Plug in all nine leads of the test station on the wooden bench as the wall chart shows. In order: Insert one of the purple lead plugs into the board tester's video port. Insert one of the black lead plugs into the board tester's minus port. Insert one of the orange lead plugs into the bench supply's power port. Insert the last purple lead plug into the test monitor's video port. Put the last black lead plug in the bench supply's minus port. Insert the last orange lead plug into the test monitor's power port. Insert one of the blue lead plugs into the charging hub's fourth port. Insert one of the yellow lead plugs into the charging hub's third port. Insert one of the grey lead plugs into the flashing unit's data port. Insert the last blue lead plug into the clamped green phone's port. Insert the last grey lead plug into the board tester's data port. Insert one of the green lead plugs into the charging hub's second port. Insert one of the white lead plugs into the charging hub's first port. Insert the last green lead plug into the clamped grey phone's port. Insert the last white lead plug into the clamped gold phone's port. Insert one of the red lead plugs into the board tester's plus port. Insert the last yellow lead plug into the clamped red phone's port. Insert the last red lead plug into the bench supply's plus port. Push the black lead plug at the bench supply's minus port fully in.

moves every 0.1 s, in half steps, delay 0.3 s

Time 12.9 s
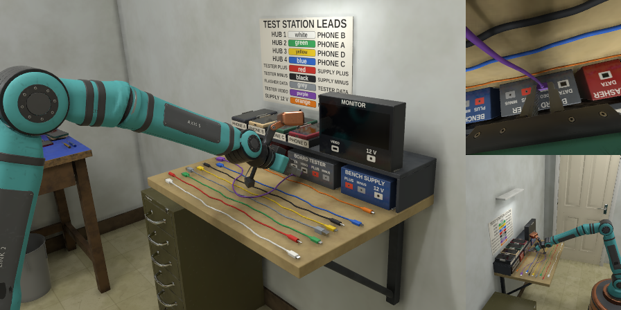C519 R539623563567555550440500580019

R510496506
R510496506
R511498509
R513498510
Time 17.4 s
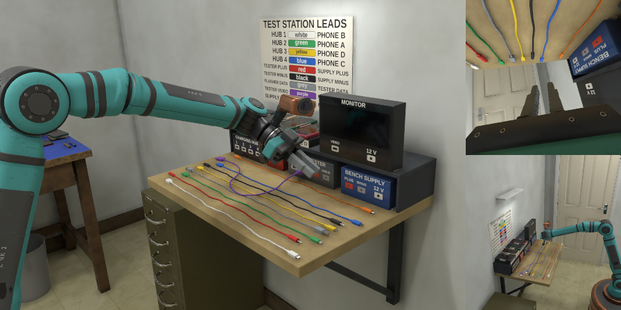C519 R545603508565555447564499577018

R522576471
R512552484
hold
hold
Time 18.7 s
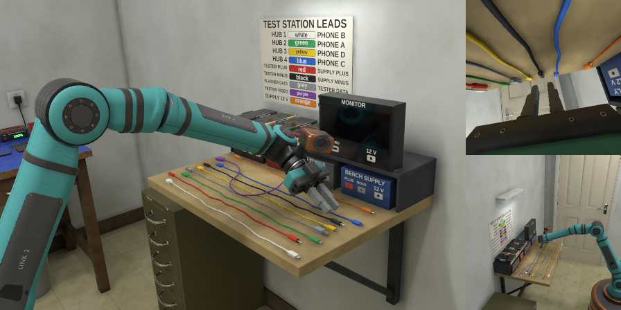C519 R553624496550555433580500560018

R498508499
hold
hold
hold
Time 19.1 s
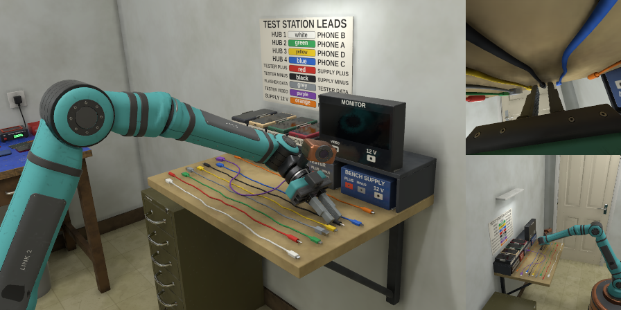C519 R554629495550555433580500560018

R498498499500500500482
hold
hold
hold
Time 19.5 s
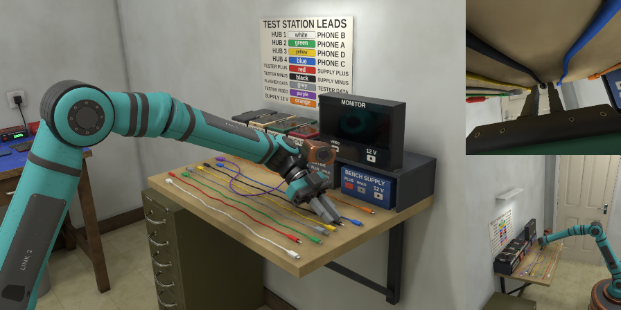C519 R554630495550555433580500560015

R497486501500496500500
R496464502500490500500
R497442505500478500500
R496432507500466500500
R495434513501458498500
R493438519501452498500
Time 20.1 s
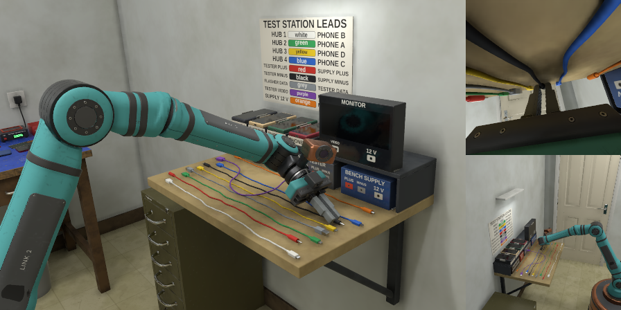C519 R554628495551555434579500561009

R495442527501450498500
R495446536501450498500
R498448543501450498500
R496450549501450498500
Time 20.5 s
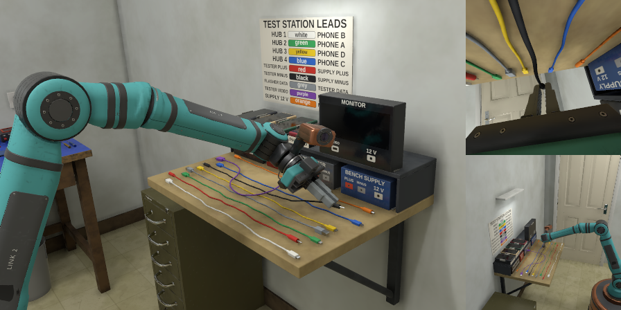C519 R553618497564555446565500576009

R497452552500450500500
R496454554502450501500
R494460552502450501500
R492462551503450499500
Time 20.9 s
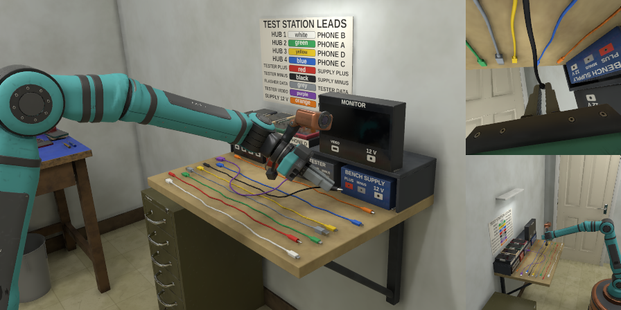C519 R553609504577554466541500591009

R490468548501450498500
R488474547501450498500
R484482542503450499500
R484488539502450501500
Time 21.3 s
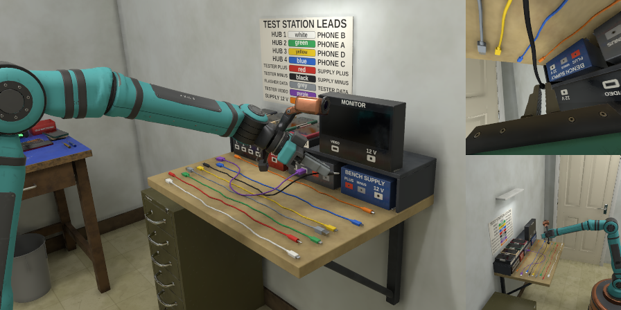C519 R553603512583555488514501599009

R481492535502452501500
R479498534502454501500
R479502532503456499500
R481506528503462499500
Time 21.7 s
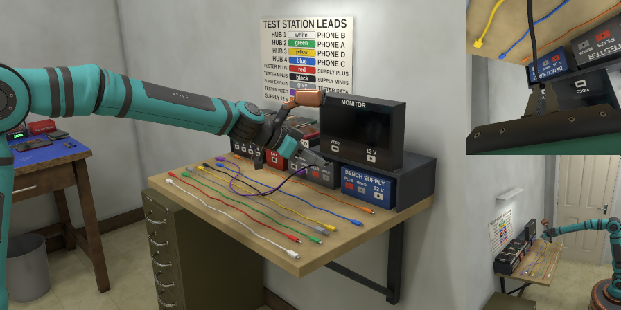C519 R551600520583555512486500599009

R485506526501466498500
R485508526500472500500
R484512530500474500500
R481524543500474500500
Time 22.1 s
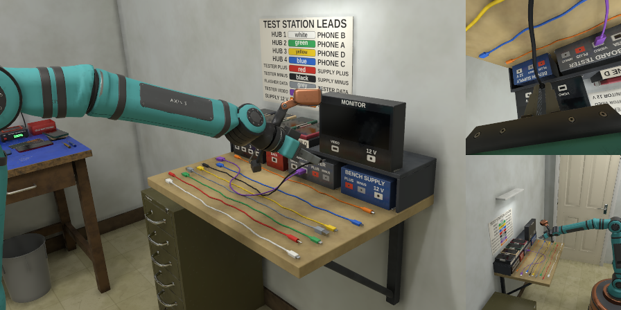C519 R548600525578555530464500593009

R479540558500476500500
R479558574500482500500
R481568582
R486554566
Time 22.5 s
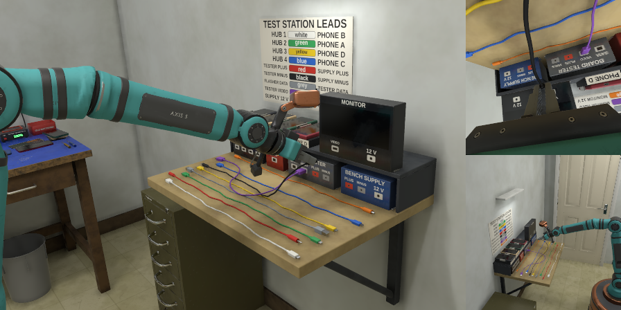C519 R545602530571555544448500585009

R490532540
hold
hold
hold
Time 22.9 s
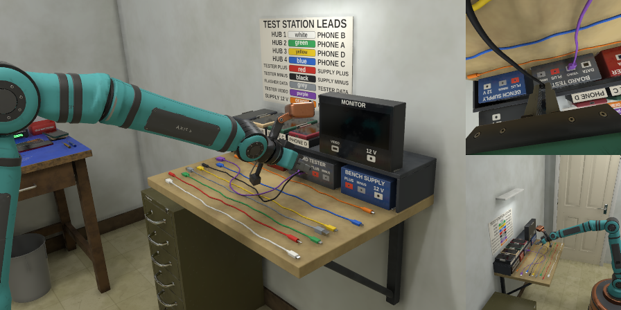C519 R543613542568555549441500581009

hold
R516516496501500498500
R534534495
R545548495
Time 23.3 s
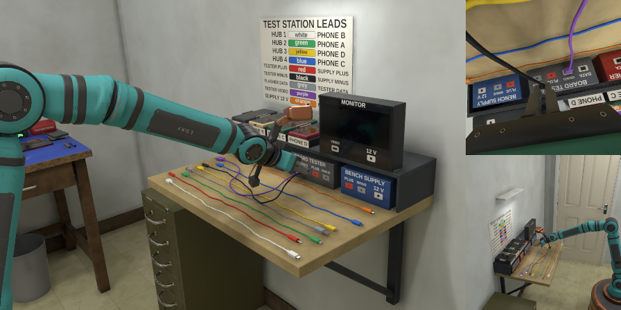C519 R542614544568555549441500581009

R545544499501500498500
R536526503
R525514508
R515502509
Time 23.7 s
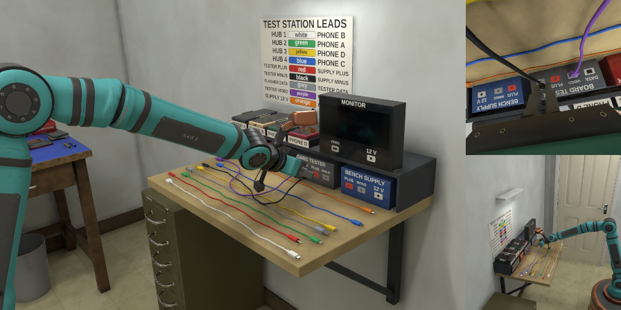C519 R547619544568554549441500581009

R511498509501500498500
R509496508
R508496507
R508498507
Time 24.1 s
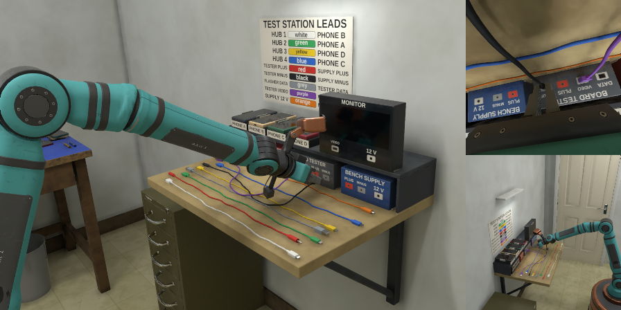C519 R552623545568554550441500581009

R508498507
R509498508
R512498507
R513498510
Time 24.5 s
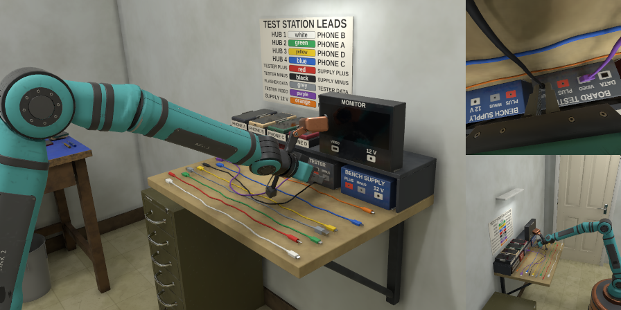C519 R554623546568553550441500581009

R513498510
R513498510
R514498511
R514498511
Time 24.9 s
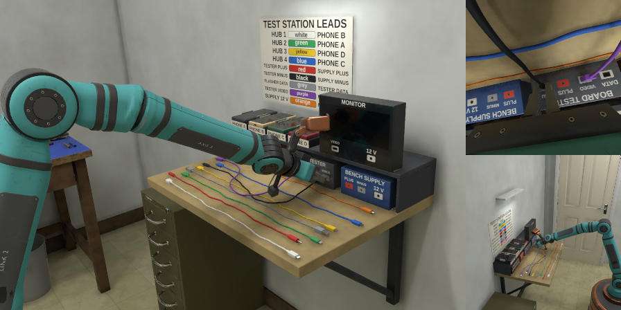C519 R555623547568553550441500581009

hold
hold
hold
R502498501
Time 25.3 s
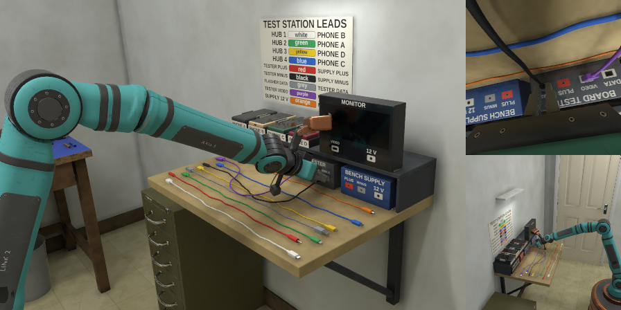C519 R556623548568554550441500581009

R497498498
hold
hold
hold
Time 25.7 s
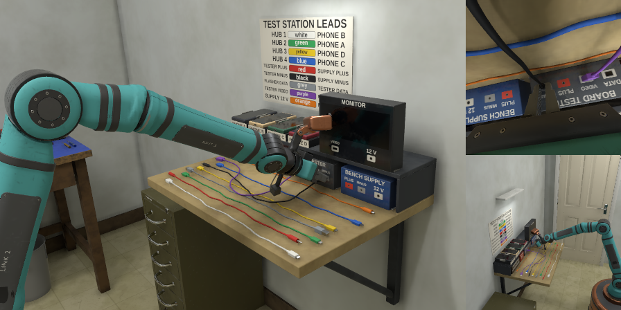C519 R556623548568554550441500581009

hold
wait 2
R498498499500500500510
hold
hold
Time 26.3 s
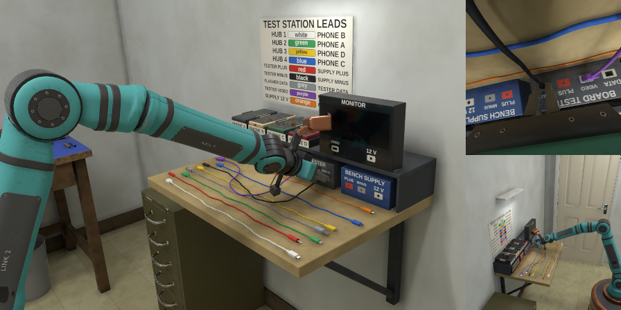C519 R556623548568553550441500581009

hold
R496494495
R481480484
R460460469
R436438452
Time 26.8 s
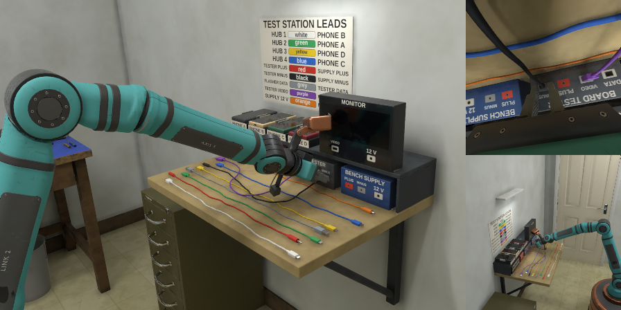C519 R556623548568553550441500581019

R421422441
R427426435500504500500
R442436437500510500500
R463452445499514502500
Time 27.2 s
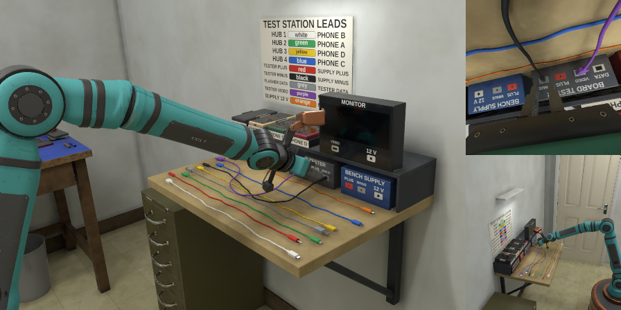C519 R550617543568553550441500581019

R477464453499516502500
R490470459499520502500
R499474460500522500500
R504476458500526500505
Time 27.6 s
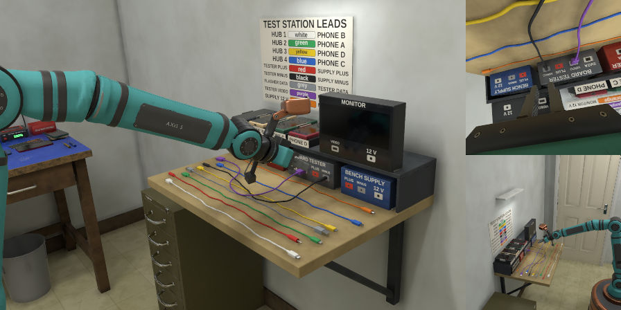C519 R540607534571553546445500584019

R510476452500532500500
R515474448499540502500
R517476445500546500500
R520478447500550500500
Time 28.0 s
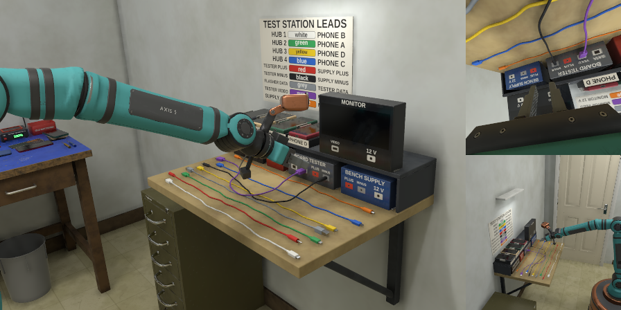C519 R540603527576554537456500590024

R520484451498550499500
R519490457498552499500
R516500465498552499500
R517504471500552500500
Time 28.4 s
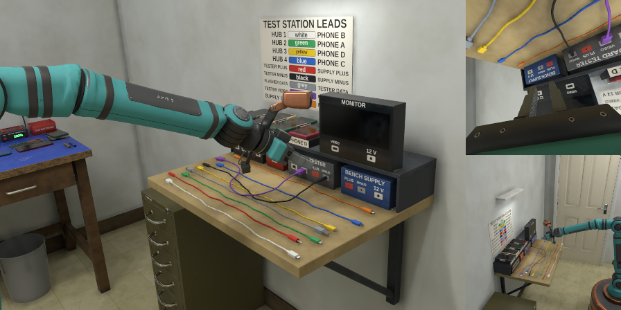C519 R543600518582555517480499598024

R527510479500552500500
R539510481500552500500
R564516490497552501500
R591518496497550501500
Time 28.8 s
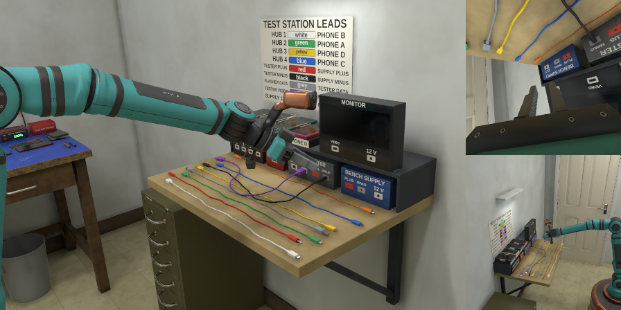C519 R546600512584554493509499600024

R608530499497546501500
R614544501500538500500
R593564497500526500500
R568582492500514500500
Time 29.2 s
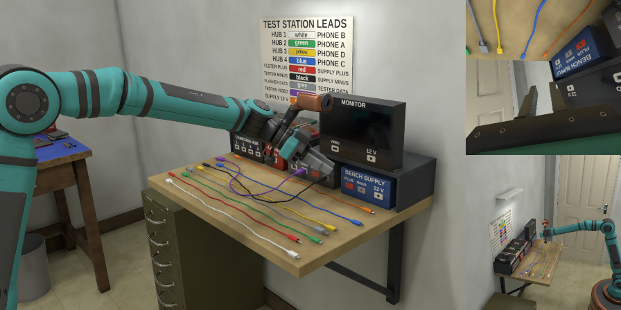C519 R557602511578555469537500593024

R538572490498506499500
R516544493
R504514498
hold
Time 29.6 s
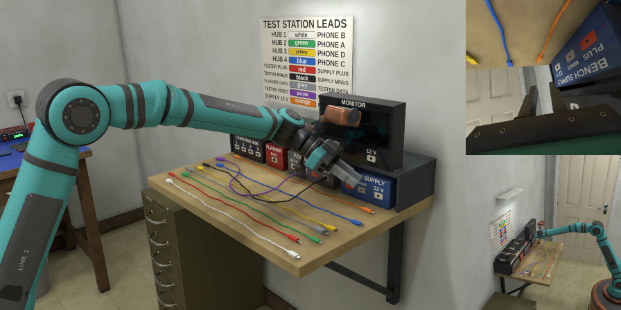C519 R573614510572555458550500587024

hold
R510522495
R519542488
R525556485
R520552486
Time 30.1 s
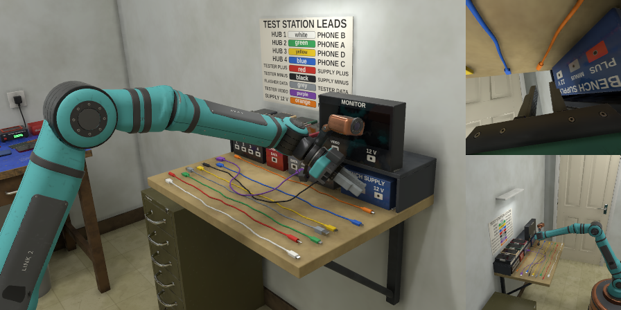C519 R574617510572554458550500586024

R511538490
R503528495
R500518500
hold
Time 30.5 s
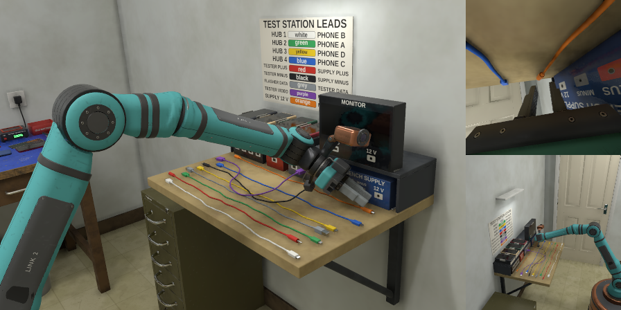C519 R578625508572554458550500586024

hold
hold
R498498499500500500476
hold
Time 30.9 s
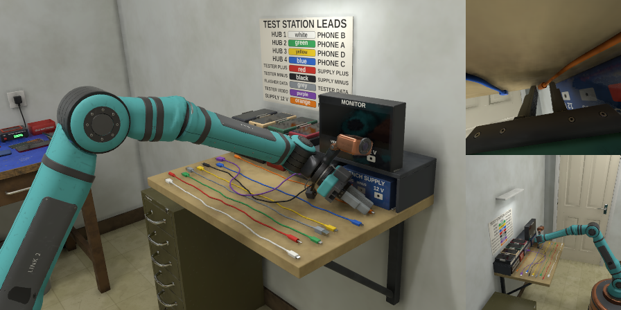C519 R578630507572554458550500586024

hold
R498498499
R497486493
R491464483
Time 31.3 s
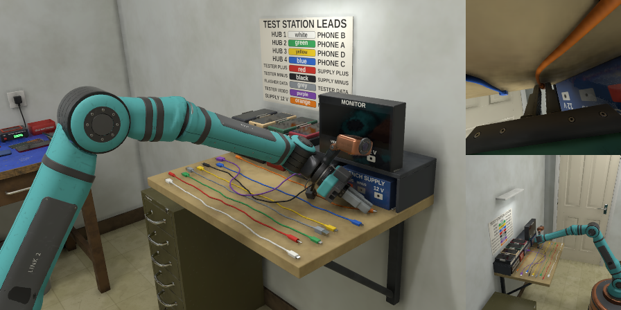C519 R578630507572554458550500586010

R486444461
R479430438
R481434414500496500500
R492444397500494500500
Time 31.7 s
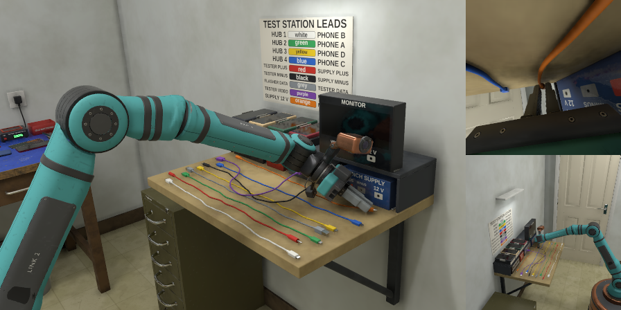C519 R578627506572554457550500586010

R505460386500490500500
R519472383500486500500
R521480398500480500500
R511484427500470500500
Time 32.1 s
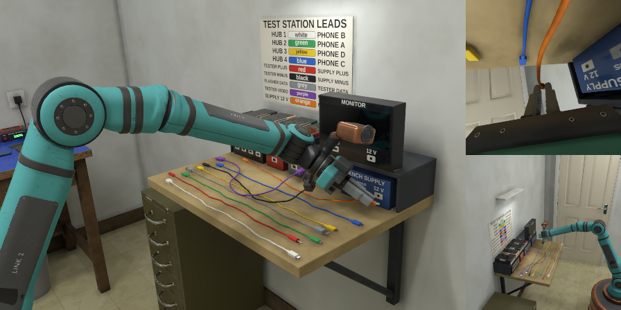C519 R576617492573555459548500587010

R495486469501462498500
R480486507501456498500
R469488533501454498500
R466488545500452500500
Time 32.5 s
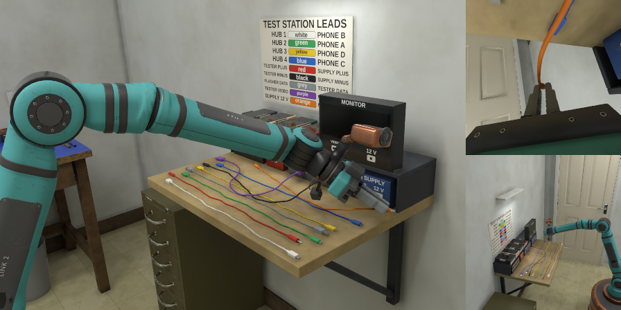C519 R579614476578555469537500593009

R466492549500452500500
R469492551502450501500
R473494554502452501500
R475496553502454501500
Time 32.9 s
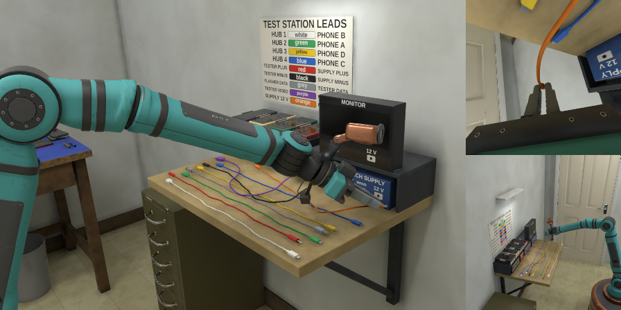C519 R575613481583554490512501599009

R480496549501458498500
R484496542501466498500
R491498534501472498500
R492498528502478501500
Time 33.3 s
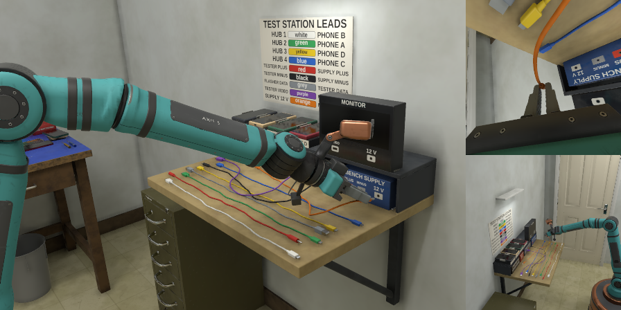C519 R570612489583555512485500599009

R496500526502480501500
R496500526500482500500
R498500527500480500500
R498500531500480500500
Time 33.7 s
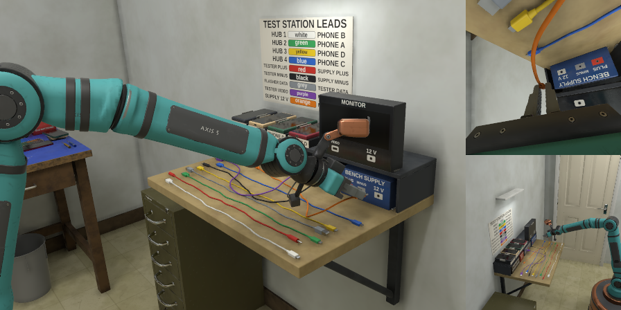C519 R569613495580555526469500595009

R501500533500478500500
R502502543500472500500
R505506554501464498500
R502504555501464498500
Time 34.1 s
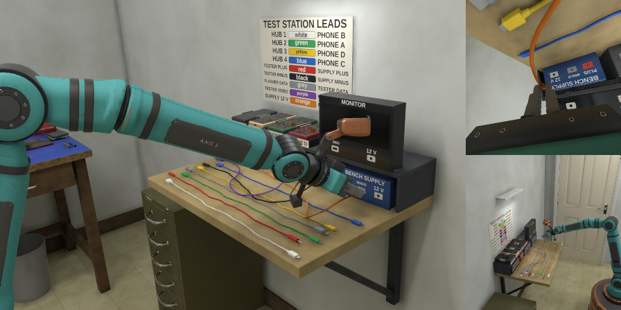C519 R569613499576555534460500591009

R501502540501474498500
hold
hold
hold
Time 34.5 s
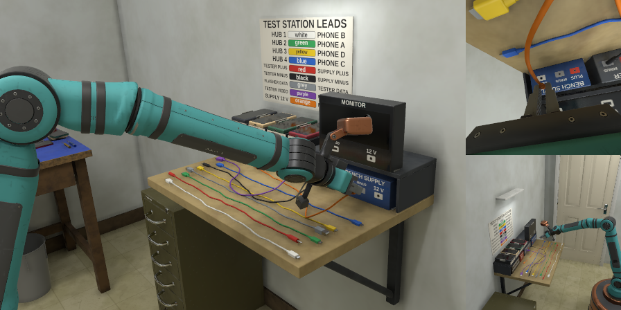C519 R570615507569555547444500583009

hold
R517516499501500498500
R534532497502500497500
R548544498
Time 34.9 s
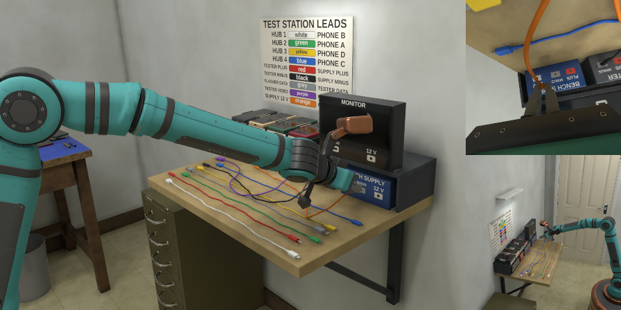C519 R570615509567555550441500581009

R546542502504500498500
R535524507
R524512510
R516500512
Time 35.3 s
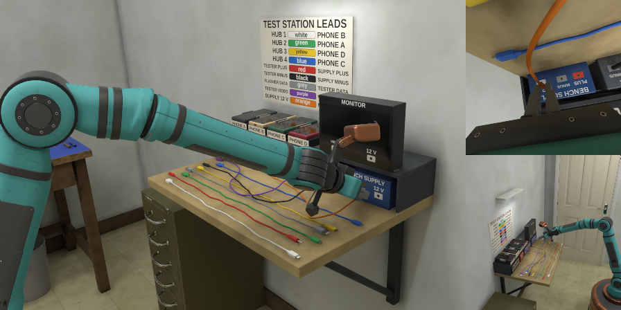C519 R576620509568554550441500581009

R511498509
R509496508
R508496507
R508496507
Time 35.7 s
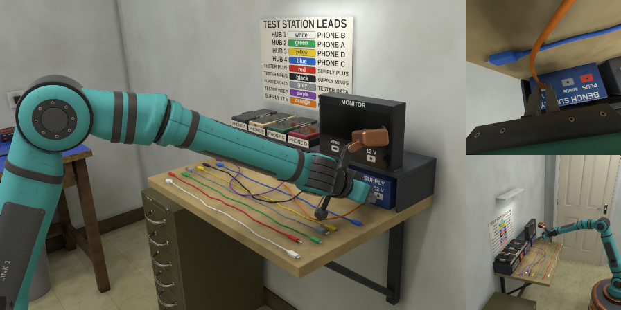C519 R580623510568553551441499581009

R507496509
R509498508
R511496509
R513496510
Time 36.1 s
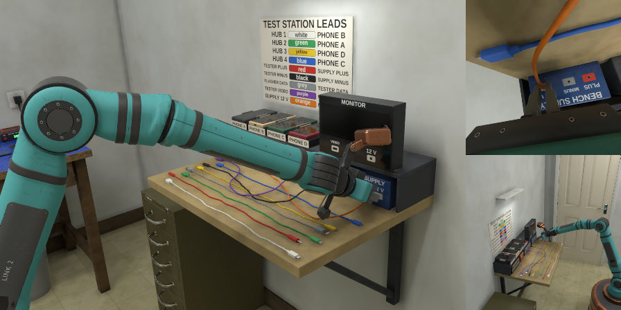C519 R582623511568553551441499581009

R513496510
R513496510
hold
hold
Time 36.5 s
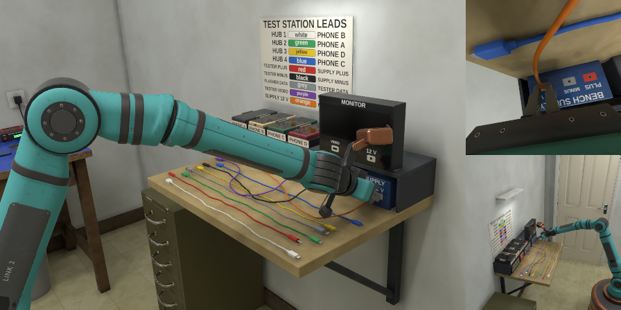C519 R583623512568553551441499580009

hold
R506496506
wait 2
R501496503
R497496498
hold
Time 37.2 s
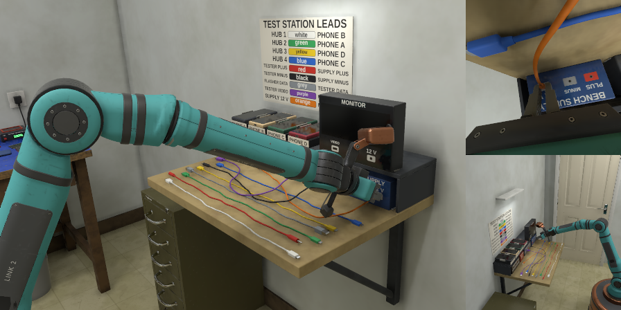C519 R584623513568554550441499580009

hold
hold
R496496500
hold
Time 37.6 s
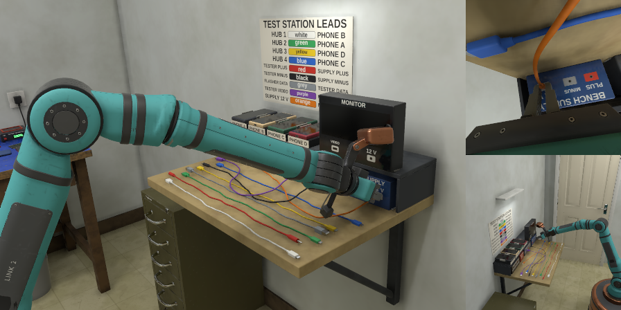C519 R584623513568553551441499581009

hold
R497496501
R498496499498500499510
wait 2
R497498501
R487490495
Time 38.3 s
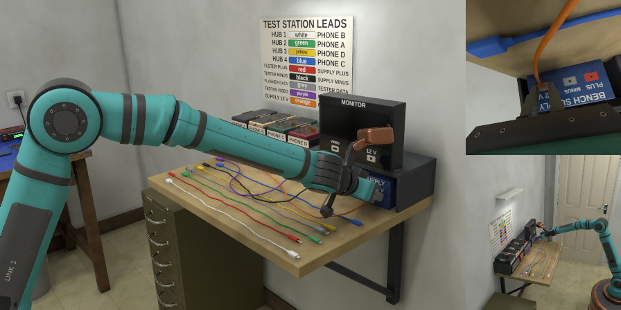C519 R584623513568553550441500581019

R471474483
R449452465
R429432448
R411424442500498500500
R399418446500496500500
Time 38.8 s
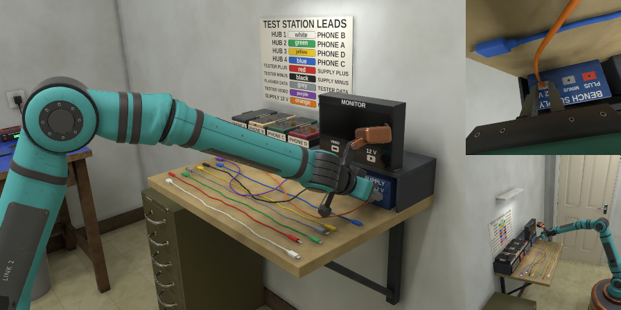C519 R582621511569553550441500581019

R393422473499490502507
R387428509497482505500
R388442547497474505500
R391456577495466504500
